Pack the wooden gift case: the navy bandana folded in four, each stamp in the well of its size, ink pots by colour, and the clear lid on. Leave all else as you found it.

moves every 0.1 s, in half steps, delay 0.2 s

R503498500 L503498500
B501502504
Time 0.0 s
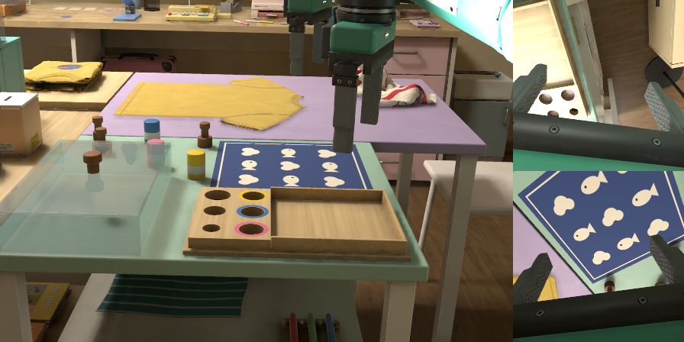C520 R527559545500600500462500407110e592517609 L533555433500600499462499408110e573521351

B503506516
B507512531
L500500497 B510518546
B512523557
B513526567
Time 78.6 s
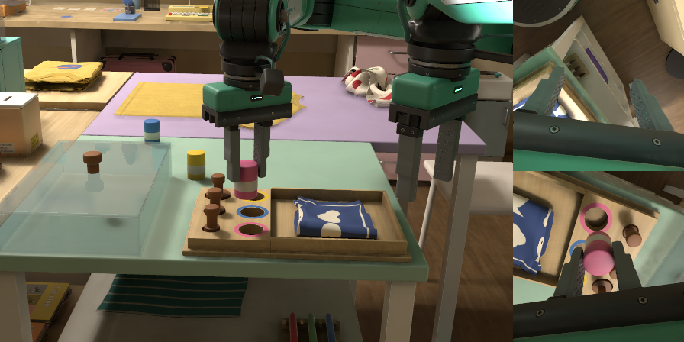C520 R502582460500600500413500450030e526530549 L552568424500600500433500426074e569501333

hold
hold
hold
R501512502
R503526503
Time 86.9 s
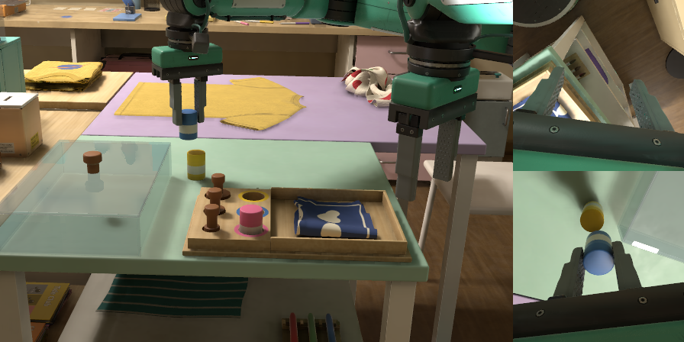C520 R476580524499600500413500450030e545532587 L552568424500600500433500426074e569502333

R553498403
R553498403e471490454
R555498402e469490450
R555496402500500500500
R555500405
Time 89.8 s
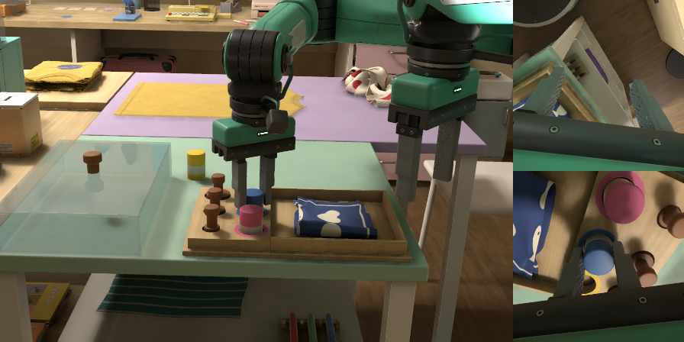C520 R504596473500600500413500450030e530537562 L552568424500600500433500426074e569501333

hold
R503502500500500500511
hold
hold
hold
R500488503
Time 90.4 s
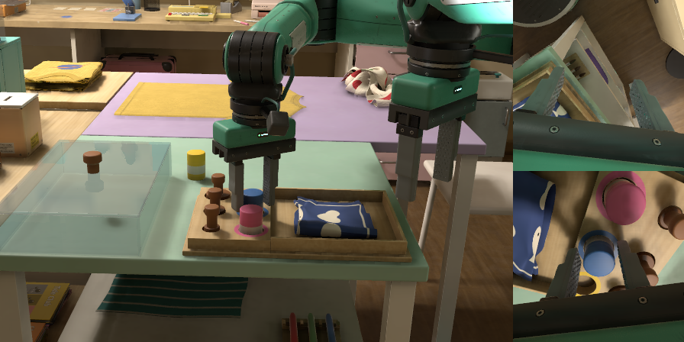C520 R504596473500600500413500450041e530538562 L552568424500600500433500426074e569501333

R498472507
R490460522500500500505
R478460548
R465468573
R460480585
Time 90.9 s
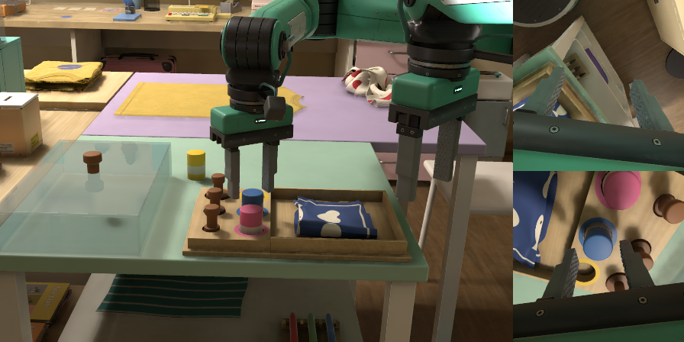C520 R502591476500600500413500450046e530536563 L552568424500600500433500426074e569501333

R458488589
R458494589
R458498589
R457498588
R459498586e523494533
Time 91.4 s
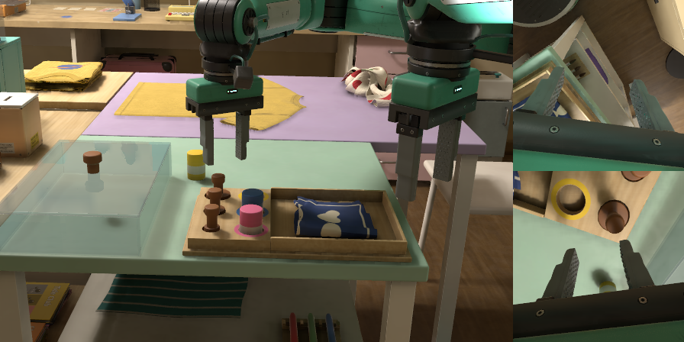C520 R491587499500600500413500450046e537534577 L552568424500600500433500426074e569501333

R460498582e522494528
R467498571 Le500500500
R477498552e509508513
R486496533e507506508
R496502514500500500500
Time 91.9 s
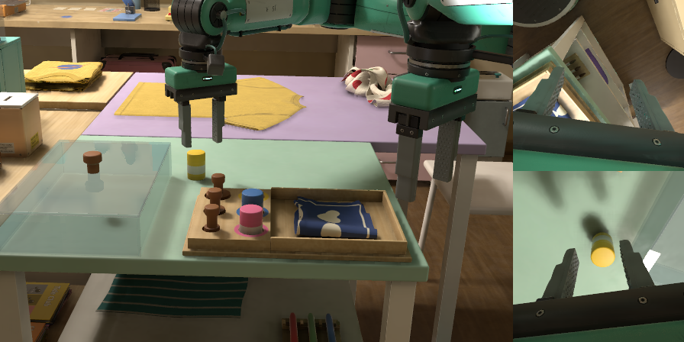C520 R481587520500600500413500450046e544534586 L552568424500600500433500426074e569502333

hold
hold
hold
hold
hold
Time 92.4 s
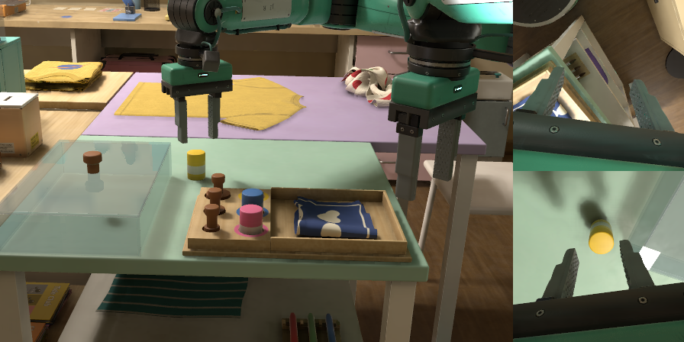C520 R479587523500600500413500450046e545534588 L552568424500600500433500426074e569502333

R502498496
hold
hold
hold
R498518501e496502495 Le494494500
R496538501
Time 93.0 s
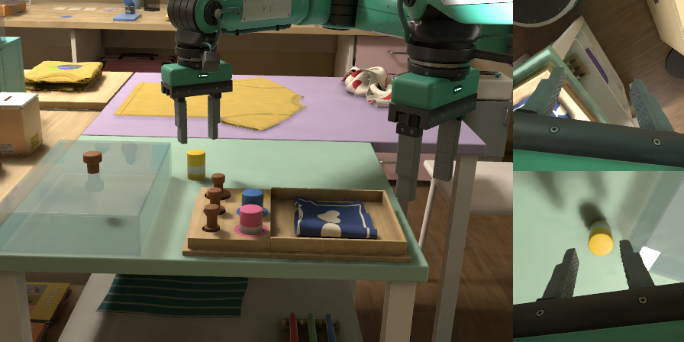C520 R479587522500600500413500450046e545534588 L552568424500600500433500426074e569502333

R498548501
R501546502
R500526500
R502510499
hold
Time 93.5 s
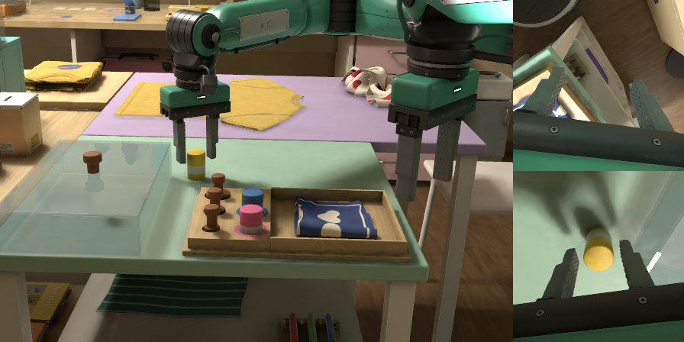C520 R478597523500600500413500450046e545537587 L552568424500600500433500426074e569501333

hold
R503498500500500500460
R503498500500500500460
R502498499500500500462
hold
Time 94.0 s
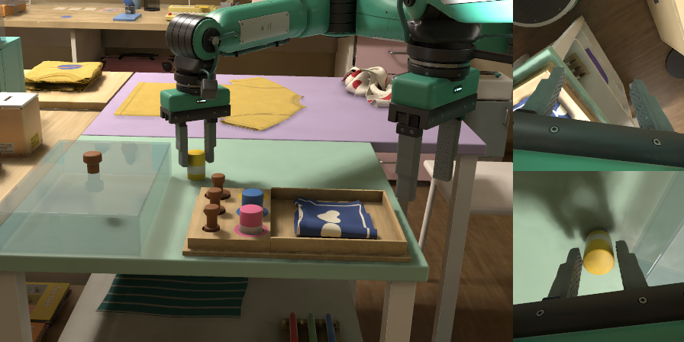C520 R479598523500600500413500450031e545538587 L552568424500600500433500426074e569501333

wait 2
R503480497
R508462491
R525450471
R542452448
R551464431
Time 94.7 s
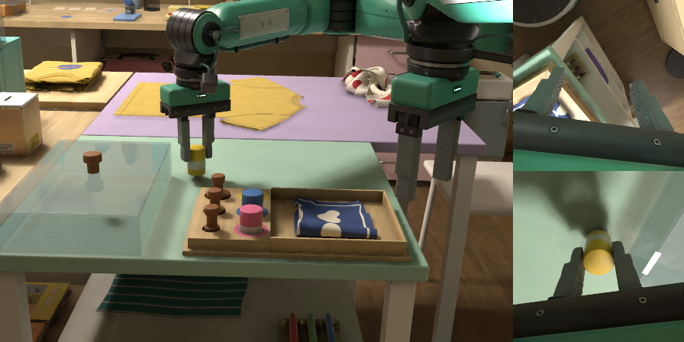C520 R479594522500600500413500450030e545536587 L552568424500600500433500426074e569501333

R556478424
R559490422e479488470
R562496422
R561498423
R554498429
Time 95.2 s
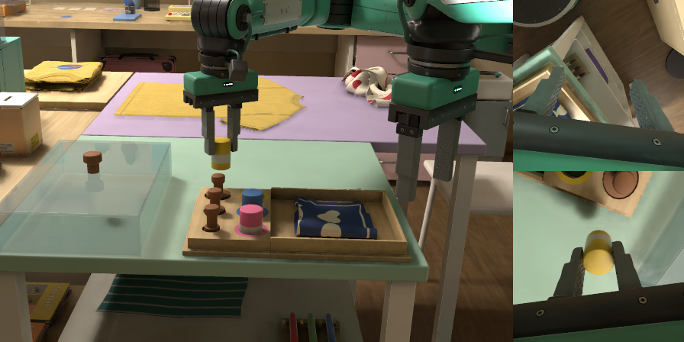C520 R492587505500600500413500450030e541533583 L552568424500600500433500426074e569501333

R540506449
R526512469
R512510487
hold
hold
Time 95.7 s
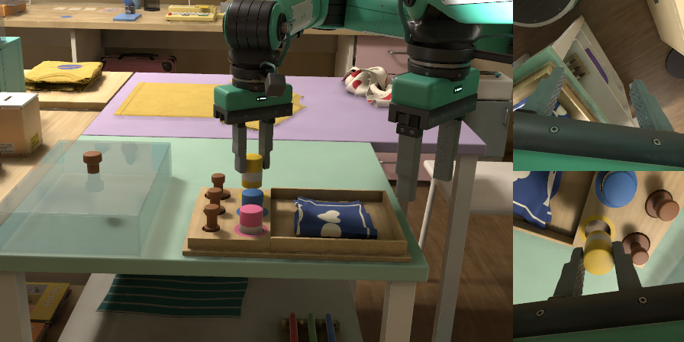C520 R504588489500600500413500450030e536533575 L552568424500600500433500426074e569501333

hold
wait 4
R501510502
R503524500
R503532500
R502530499
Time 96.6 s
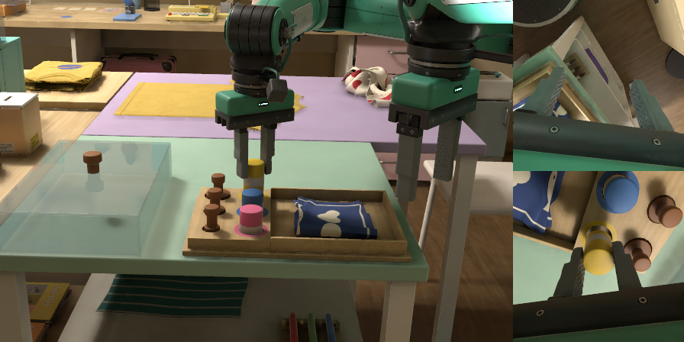C520 R504590489500600500413500450030e536534575 L552568424500600500433500426074e569501333

R502520499
R503508500
hold
hold
R500498500
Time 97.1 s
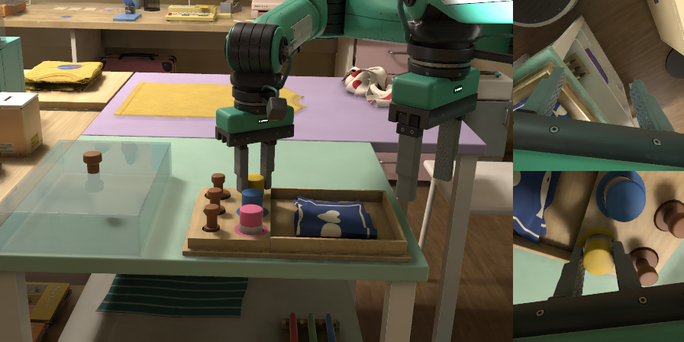C520 R504596489500600500413500450030e536537575 L552568424500600500433500426074e569501333

hold
hold
R503498500
R503498500500500500511
hold
hold
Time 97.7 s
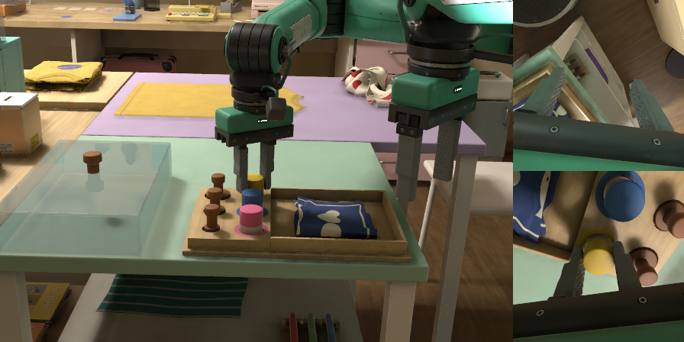C520 R504596489500600500413500450030e536537575 L552568424500600500433500426074e569501333

R503484500
R501466502
R493440501
R483420499500500500504
R458424497
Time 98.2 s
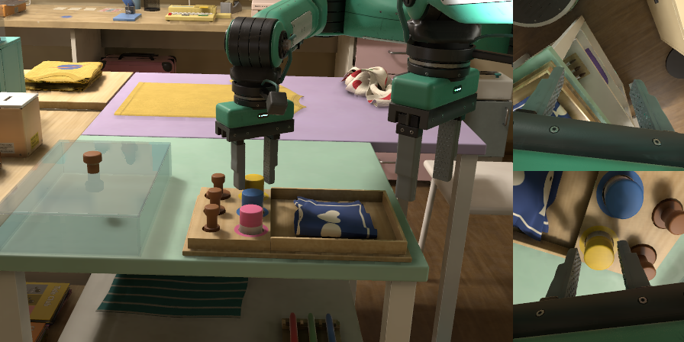C520 R504592489500600500413500450041e536535575 L552568424500600500433500426074e569501333

R428450496
R405476498
R397490497
R398498496500500503500
R398500496e476498442
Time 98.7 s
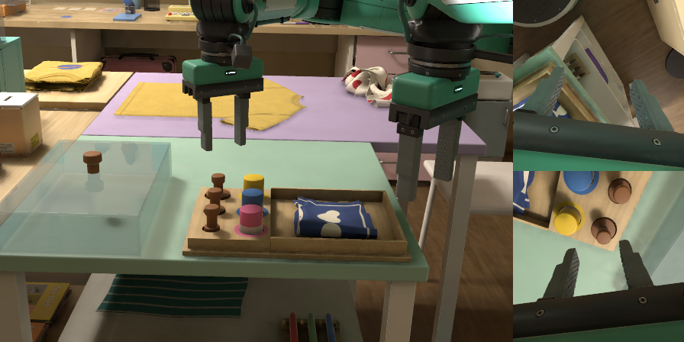C520 R489578488501600500413501450045e533529569 L552568424500600500433500426074e569501333

R398500499e476494433
R397500497
R398500496
R401496496
R419498499
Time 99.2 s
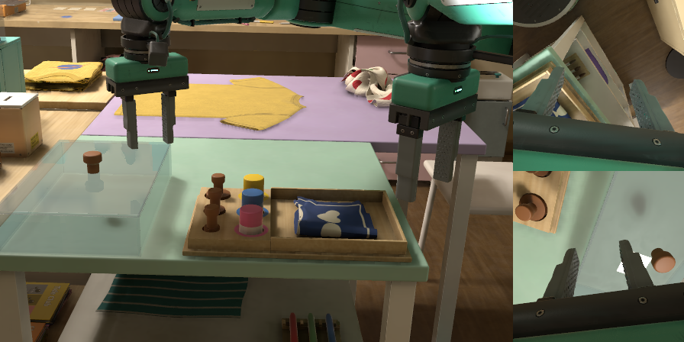C520 R462578487501600500413501450045e527529553 L552568424500600500433500426074e569502333

R442500500
R466500501
R487500501
hold
hold
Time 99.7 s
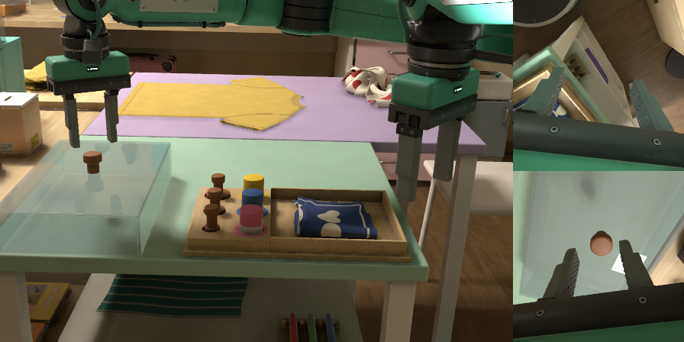C520 R443578487501600500413500450045e523529533 L552568424500600500433500426074e569502333

R503518503
R503536503
R503546503
R501540502
R503526500
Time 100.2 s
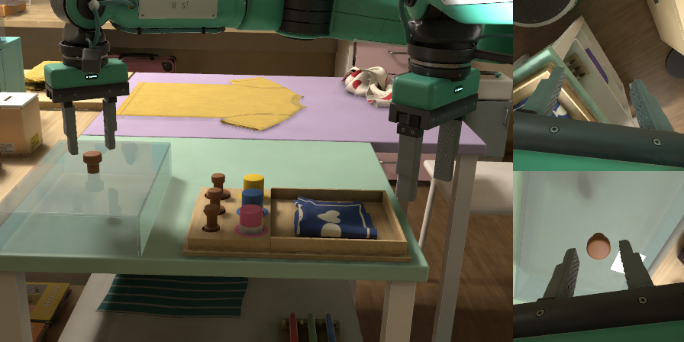C520 R442582487500600500413500450045e523531533 L552568424500600500433500426074e569502333

R503510500
hold
R504498502500500500460
R504498502500500500460
R501498502500500500465
